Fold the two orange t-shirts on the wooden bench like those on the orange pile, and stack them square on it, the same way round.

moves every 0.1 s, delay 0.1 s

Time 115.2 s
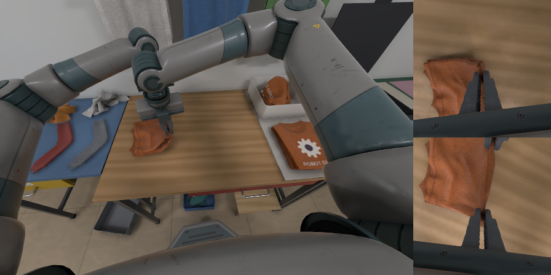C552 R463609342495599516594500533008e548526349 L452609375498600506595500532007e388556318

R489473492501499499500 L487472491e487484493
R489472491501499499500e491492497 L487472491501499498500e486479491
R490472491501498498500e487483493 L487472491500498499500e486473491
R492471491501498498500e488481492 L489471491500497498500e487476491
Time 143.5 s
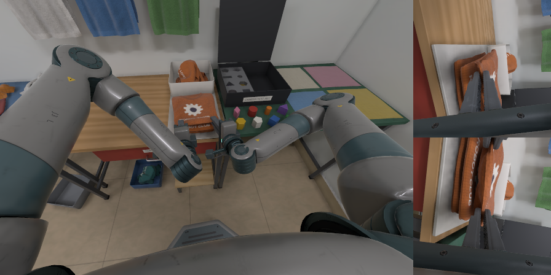C552 R508616365471530591496405531007e603580339 L473616360480531593496405531006e427545332

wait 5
R500500499 L500500499
Re501499498 Le500500500
Re501497497 Le501499501
Re500494497 Le502497501
R499500498e500492496 L499500499e503496501
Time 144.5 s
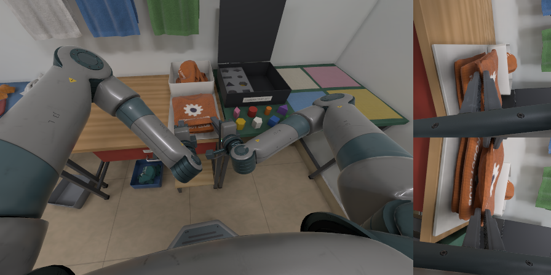C552 R508618365471530591496405531007e603581338 L473618360480531593496405531006e428547332

Re500491496 Le503496501
Re500490495 Le503496500
Re500489495 Le503496500
R499499499e500489495 Le503495500
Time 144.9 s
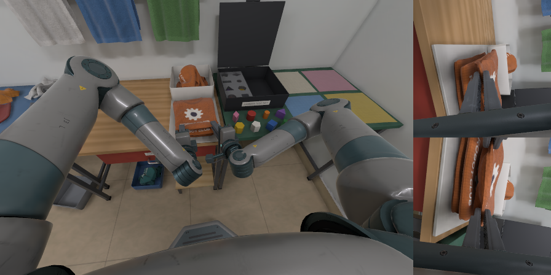C552 R508625365471530591496405531007e603585337 L473625360480531593495405531006e429553332

Re500489496 Le503495500
Re500491497 L499499499e502496499
R500498499 L499498499e500495500
hold
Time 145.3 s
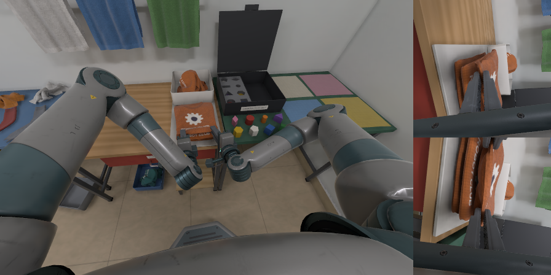C552 R508632365471530591496405531007e603589335 L473633360480531593496405531006e430559332

hold
hold
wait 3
R499500497 L500499497500500500500
R499500496499499499500 L500500496499501500500
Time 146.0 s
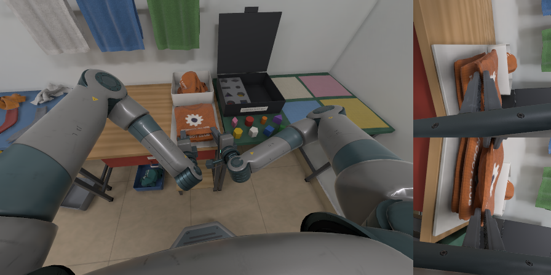C552 R508633365471530591496405531007e603590335 L473633360480531593496405531006e430559332

R499501494497499499500 L500501495498501500500
R500501494 L500501494498500500500
R500501494497500500500 L500500494498500499500
R501501495497500500500 L500500494498500499500
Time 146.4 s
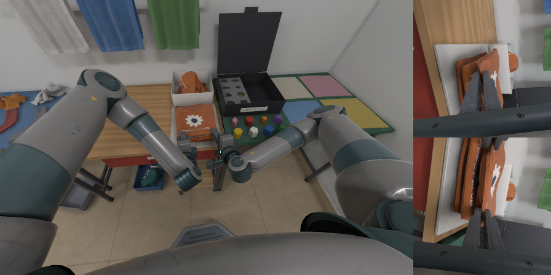C552 R508634364470533590495406533007e603590335 L473634359480533592496406533006e430559332

R500500496 L500500496
L500500498499500500500
hold
hold
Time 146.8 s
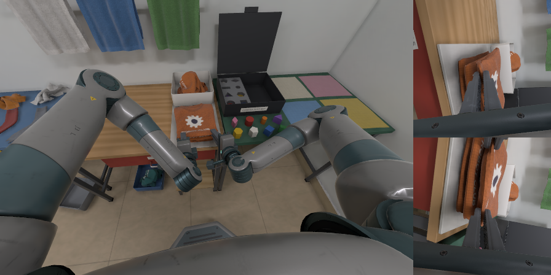C552 R508634363470535589495407536007e603590335 L473634358481535592495406535006e429559332

hold
R500498499500501499515 L499498498500500500515
hold
R500497498
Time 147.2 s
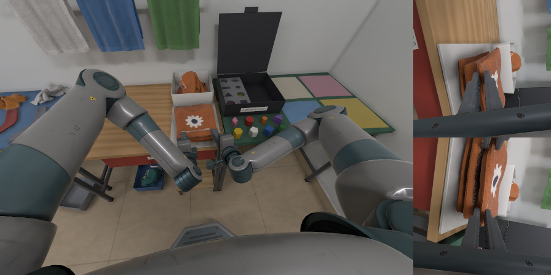C552 R508634363471536589495407536022e603590335 L473634358481536591495407535021e429559332

L499498498
R499497498 L500497498
R500497497 L500497497
R500497495 L500497495
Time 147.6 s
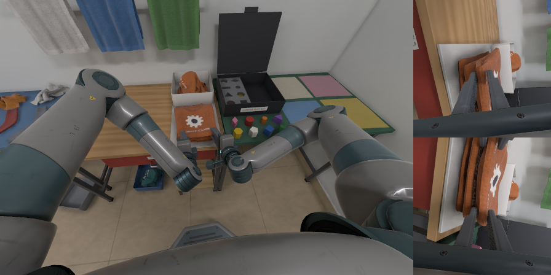C552 R508633362471536589495407536022e603590335 L473633358481536591495407535021e429559332

R500498493 L500498493
R501498491 L501498490e507498501
R501498489 L501499488499499500500e513493502
R501498486 L502499486e523486503
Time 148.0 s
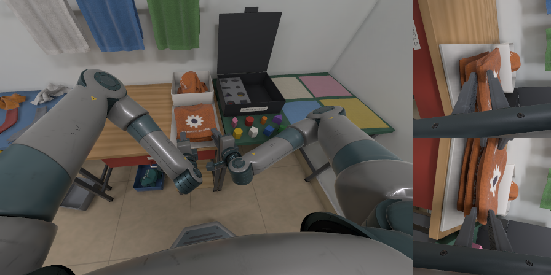C552 R509633359471536589495407536022e603591335 L474633354481536591495407536021e432559332

R501499485 L502499485e529482503
R502499485499500500500 L502498485500500500500e532481502
R501499485 L501498485e530483501
R501499485 L501499486499500500500e525487500
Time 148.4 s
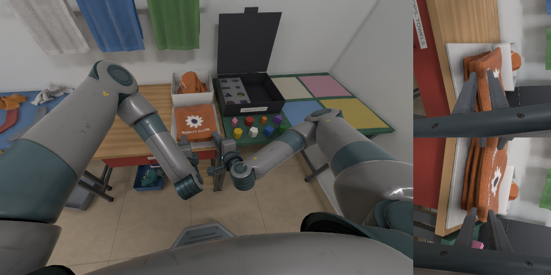C552 R510633355471536588495407537022e602593334 L475633350481536591495407536021e442553333

R500499487 L501499488e520490499
R500499491 L500499492e512494499
Le505496500
hold
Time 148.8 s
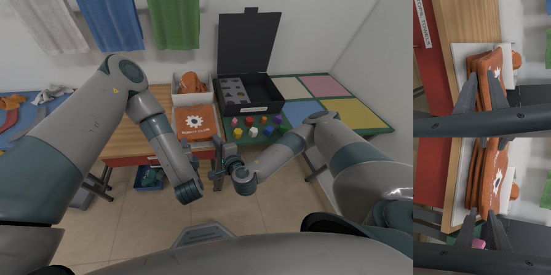C552 R510633352471537588495407537022e601595334 L475633347481537591495407537021e447550333

hold
hold
hold
R500494499e500492502 L499495498e499495500
R499486499e500484502 L499487498e499487500
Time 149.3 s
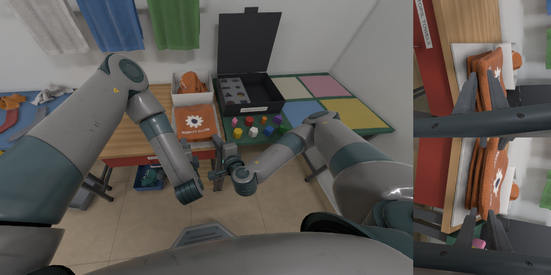C552 R510633352471537588495407537022e601594334 L475633347480537591495407537021e448550333

R499476499e500476501 L499477499e499477500
R499470499e501471501 L500469499e498470500
R500467499e501470501 L500467499e498468500
R500469499e501471501 L499469499e498470500
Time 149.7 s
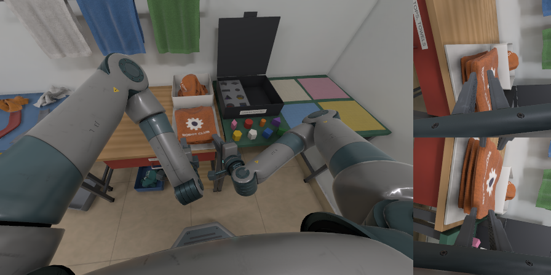C552 R510632352471537588495407537022e601592334 L475632347481537591495407537021e448548333

R499471499e501473500 L499472499e498472500
R499474499e501473500 L499474499e499474500
R499478499e501475499 L499478499e500477500
R499485499e501481499 L499485499e501484500
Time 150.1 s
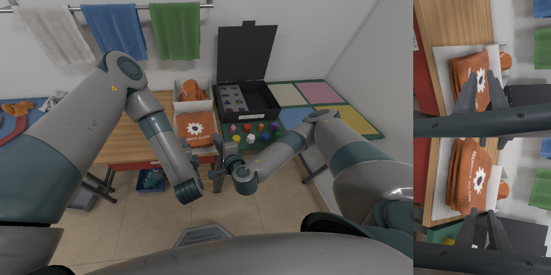C552 R510632352471537588495407537022e601594334 L475632347480537591495407537021e447550333

hold
R499498499
hold
hold
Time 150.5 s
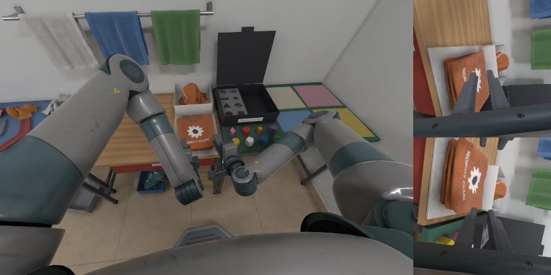C552 R510633352471537588495407537022e601594334 L475633347480537591495407537021e448551333

hold
R498496505498500500500 L498498502498500499500
R498494512497500499500 L497496507497500499503
R497492519495501499500 L496495511495500498500
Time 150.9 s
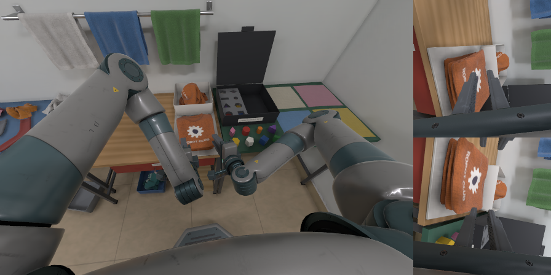C552 R509633354471538588495408538022e602593335 L475633348481539590495408539025e446549333

R497493522494501499503 L495494513494501498500
R497491525493501500500 L494493515493501497500
R498491528493501499500e507471507 L493492515492501498503
R499490529493502499500e507469508 L492492515491501497500
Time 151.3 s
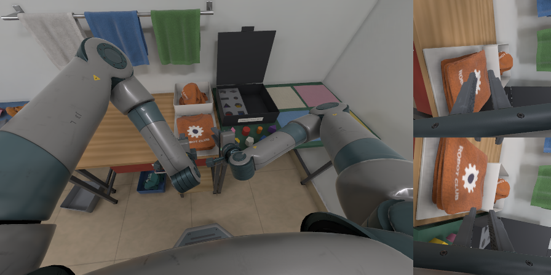C552 R509630363473545585495411545025e604585337 L473631353482546587493411546027e438540332

R500489528492502499504 L491491515491501497500
R502488525491502499500 L490490513490501497500e459473492
R503488520490502499500 L490490510490501497504e452482491
R506488514490504501500 L490489505490500496500e448493489
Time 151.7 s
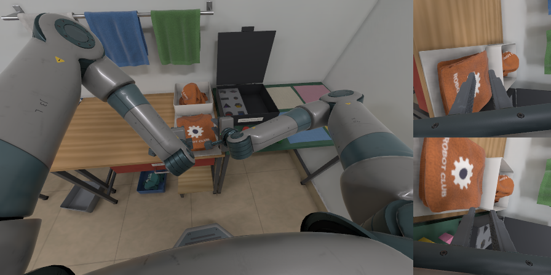C552 R510627372475554581495416554029e606575338 L470628358485557581490418556031e426531330

R507488508489507503504 L490489501490498494500e447498488
R511488504487511505500 L489488499489496493500e454494487
R514488502486513506500 L488487498489494492504
R518487502486515507500 L486487497489493492500
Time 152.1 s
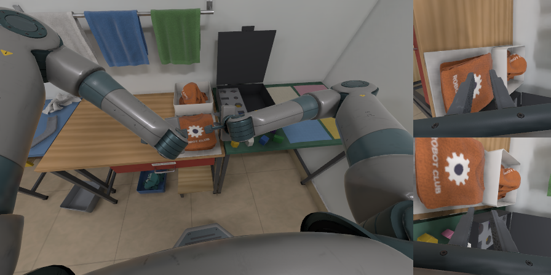C552 R514623375482566573507427568033e609569339 L466624359486569571481428567035e410528326

R521488502486516507505 L485488495489492491500
R524488503485516508500 L483487495489492491500
R526488504485516508500 L482487494489492491505
R529488504485516508500 L480487493489492492500
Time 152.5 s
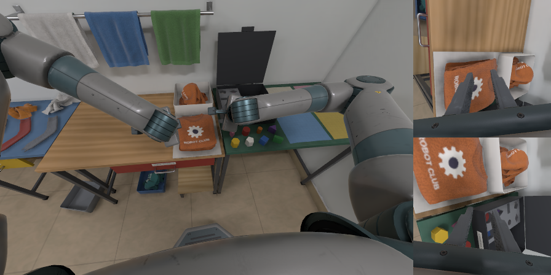C552 R521620376487575565525439575038e614564336 L461621358488578561469438572040e398523320

R531488504486516507504 L480486492489493492500
R533488504486516507500 L478487492489493492500
R535488505486515507500 L477486491489493492504
R536489506486515507500e525486483 L477487490489493492500e468489474
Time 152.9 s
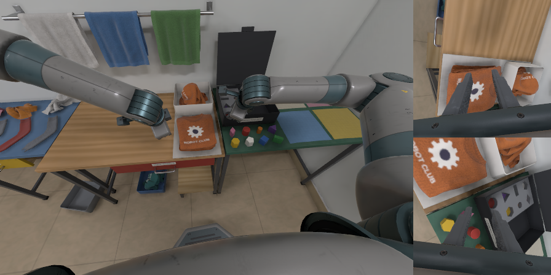C552 R532616378492584553544456578042e622560332 L454617355491587549457452576044e386519312

R537490506487514507504 L477487490490493492500e470490474
R537490505488514507500 L478487489490493492500
R537490505488513506500 L478487489491493493503
R536491505489513506500 L478488488491494494500
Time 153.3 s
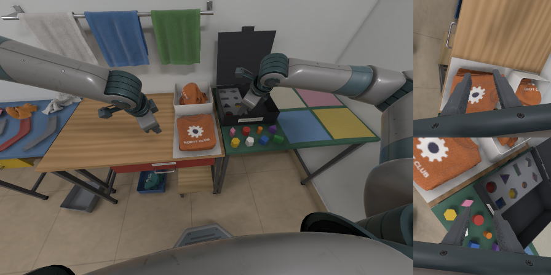C552 R547612380492592539562474574046e631556325 L445611352496593537445467577047e375515302

R534491505489512505500 L479489488492495494500
R533493505490511505500 L480490488492495495500
R530493504491509504504 L481490488493495495500
R528494504493508504500 L483491489494496496500
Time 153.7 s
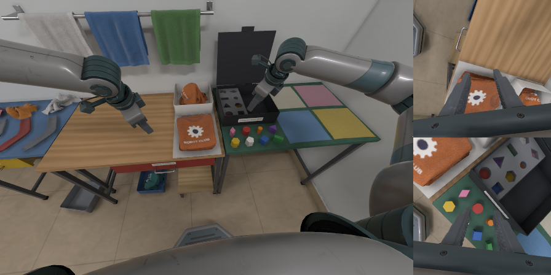C552 R558610382491595529572487568050e637554319 L439608348500596528439478576047e367515295

R524494503494507503500 L485493490495497496503
R516496502496505502500 L490495493
hold
R502499499 L498499498499499500500
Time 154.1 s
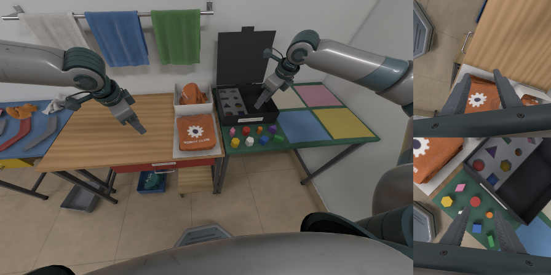C552 R563609383489596525576492564050e639554317 L436607346503597525437482576047e363515290

hold
hold
L500499499
L500499499
hold
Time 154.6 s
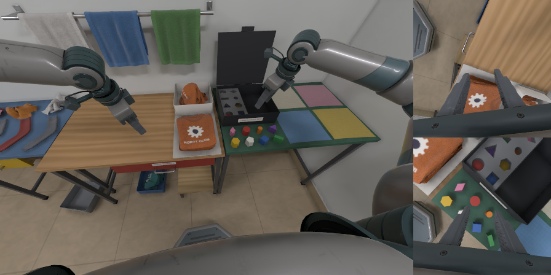C552 R564609383490596525576491564050e639554317 L435607346502597524437483575050e363515290

hold
B501502500
B504507500
B508515500
B513524500
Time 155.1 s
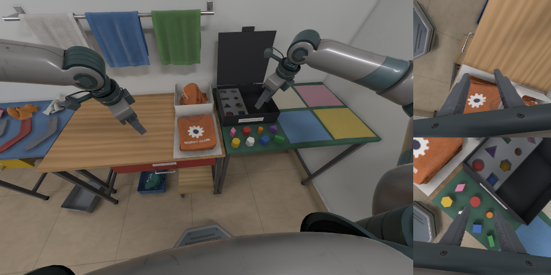C552 R563609384489596525576492564050e638554317 L435606346502597524437483575050e362515291

B517532500
B522539500
B525546500
B528551500
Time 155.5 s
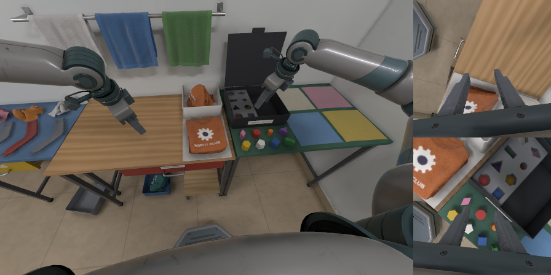C552 R563609384490596525576491564050e641554316 L435607346502597524436483575050e365515289

B530556500
B533559500
B534562500
B535563500
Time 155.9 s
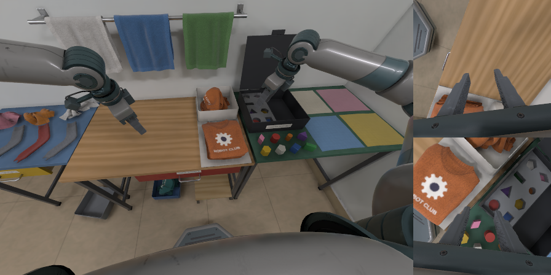C552 R563609383490596525576491564050e639554317 L435607346502597524437483575050e363515290

B535564500
B535564500
B534562500
B532559501
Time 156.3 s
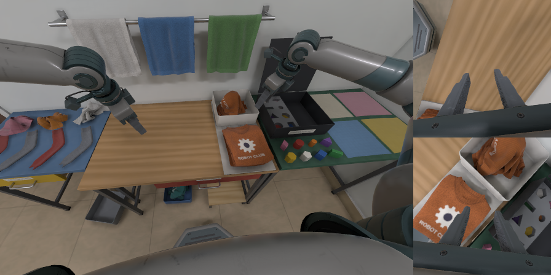C552 R564609383490596525576491564050e639554317 L436607346502597524437483575050e363515290

B530555501
B527551500
B524545499
B521538500
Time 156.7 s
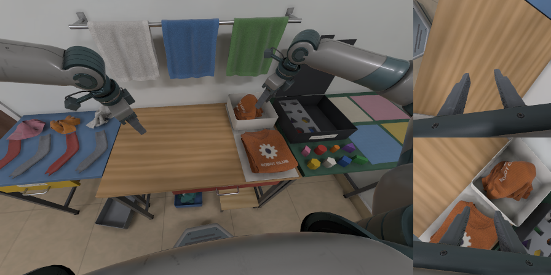C552 R564609383490596525576491564050e640554316 L436607346502597524437483575050e364515290

B517531501
B513523500
B508515500
hold
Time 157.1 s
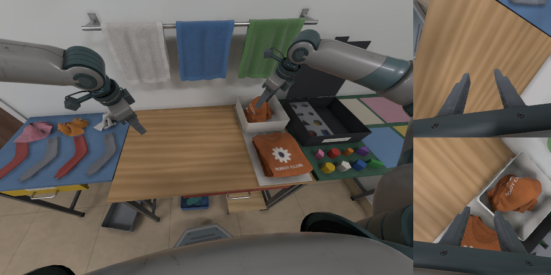C552 R564609383490596525576491564050e640553316 L436607346503597524436483575050e364515290

hold
hold
R512502508499497500500 B500501500
R521505518498494500497
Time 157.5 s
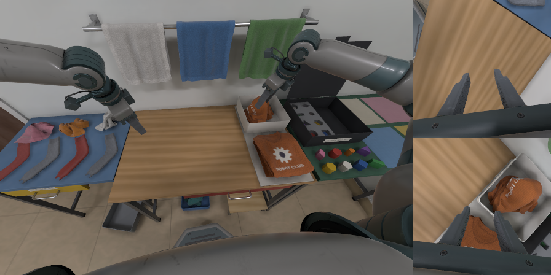C552 R564609384489596525576492565050e639554317 L435606346502597524437483575050e363515290

R531509528497490500500
R538512532497488501497
R543516534497486501500
R544519535497485501500
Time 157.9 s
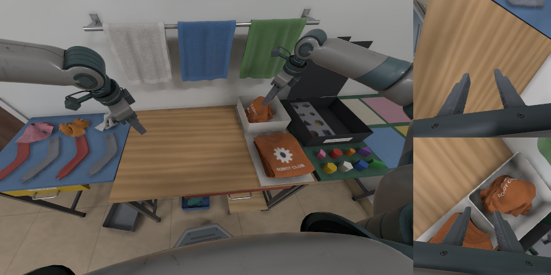C552 R577613394485597519566496575046e640555315 L436607346502597524437483575050e363515290

R541522535496484500500
R537524534496483500497
R532527531498484498500
R528529527500486496500e480509519
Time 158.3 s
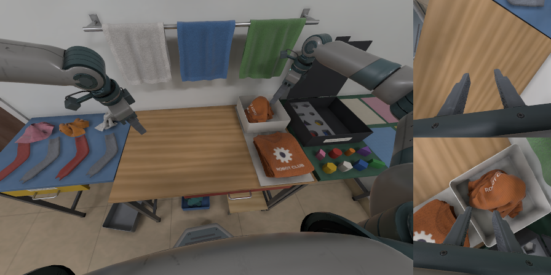C552 R591623407482598510548500588043e635559320 L435607346502597524437483575050e363515290

R523531523502488494500e481508518
R520531519502490494497
R514528515502491494500
R510523511502493495500
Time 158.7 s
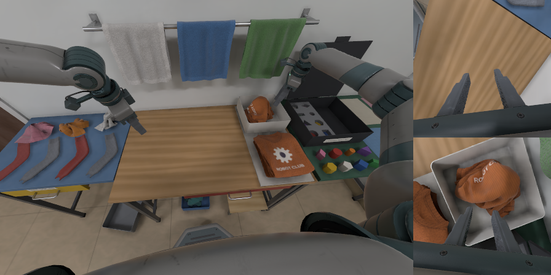C552 R598633414486599509538497592040e630562325 L436607346502597524437483575050e363515290

R505515506501495497500
R502507502501498498500
hold
hold
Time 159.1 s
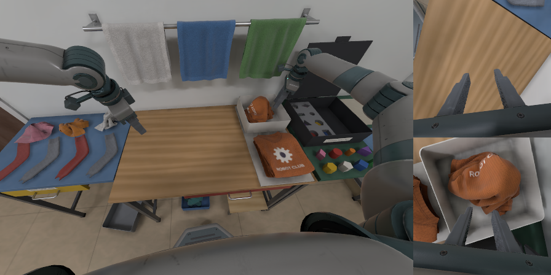C552 R599637416488599509534495594040e628563326 L436607346502597524437483575050e363515290

hold
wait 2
R500499501500504500500
R502499502500508500500
R503500503499512501500
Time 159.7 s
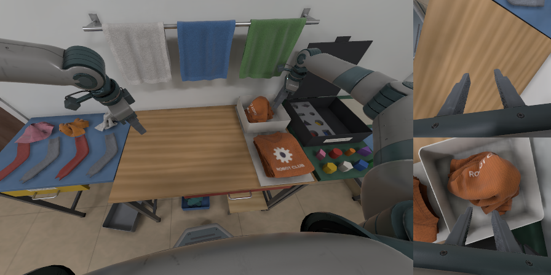C552 R599637416489599510536495593040e628563327 L435607346502597524437483575050e363515290

R504501504499515501497
R504504504499518501500
R504506505499520500500
R504509504499521500500
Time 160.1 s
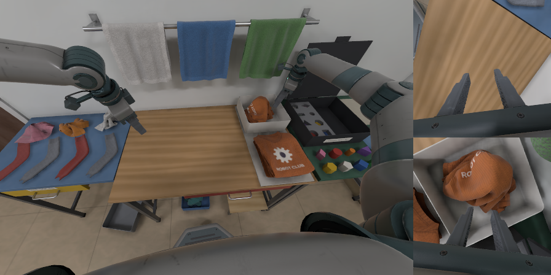C552 R601638418489599510553497585037e627564327 L436607346502597524437483575050e363515290

R504511504498522500500
R504513503498523500500
R504515503499524501500e491505507
R503517502499524501500
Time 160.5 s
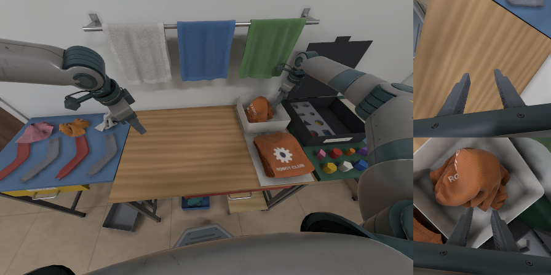C552 R602643419492599510573499568037e624566329 L436607346502597524437483575050e363515290

R503518501499523501500
R502519501499520500500
R501521500499516500500
R501524499500512500500
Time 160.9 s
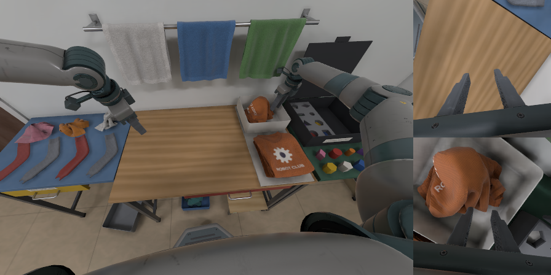C552 R604649420494599511589500546037e622569330 L436607346502597524437483575050e363515290

R501526499500509500500
R501525499501506500500
R500522499500505500500
R499514499
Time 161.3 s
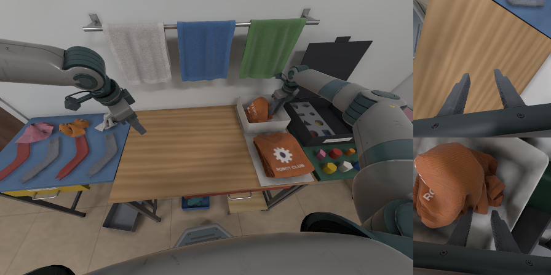C552 R604659421495599511593500536037e621574330 L436607346502597524437483575050e363515290

hold
hold
hold
hold
hold
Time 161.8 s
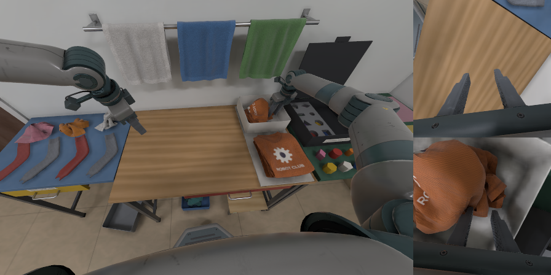C552 R604662421495599511594500535037e620575330 L436607346502597524437483575050e363515290

R500498499
hold
R500498498
hold
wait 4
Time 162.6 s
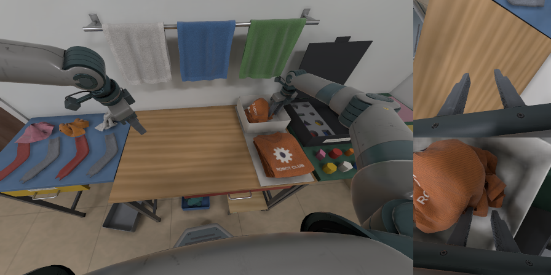C552 R604661420495599511594500535037e620575330 L436607346502597524437483575050e363515290

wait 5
R499500499
R499503499
R499505499
R500506499
R500506499501500499500
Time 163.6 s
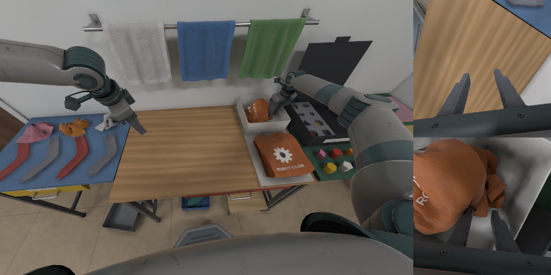C552 R604663421495599511594501535037e619576330 L436607346502597524437483575050e363515290

R500506498
R499506498
R500506498
R499506499
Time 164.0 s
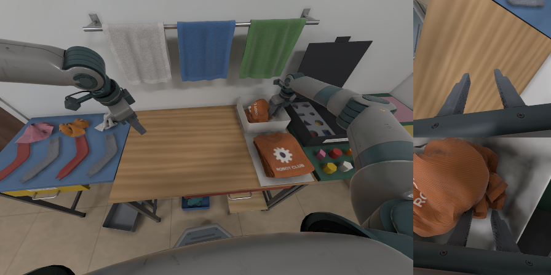C552 R604666421496599512594500535037e619577330 L436607346502597524437483575050e363515290

hold
R499503499
R500499499
hold
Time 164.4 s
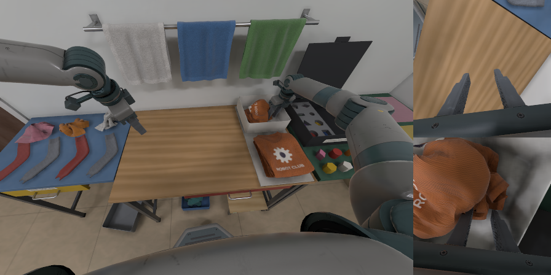C552 R604666421496599512594500535037e619577331 L436607346502597524437483575050e363515290

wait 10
R500501499
hold
hold
hold
hold
hold
R500501498500501499494
